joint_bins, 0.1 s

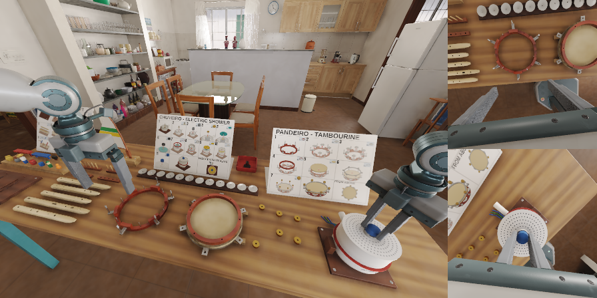R joints 83 69 -72 128 -85 101 -61, 453 -363 150, 0 0 -100, -87 -49 0, 29. L joints -13 124 16 128 118 -72 42, 419 397 237, 0 0 -100, 0 -100 0, 128. Torso joints 640. Base. Camera 142 13 585, 82 13 -55, 15 -99 0

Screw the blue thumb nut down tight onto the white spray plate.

128 128 128 129 128 127 170 0 128 128 128 128 128 128 128 255 128 128 128 128
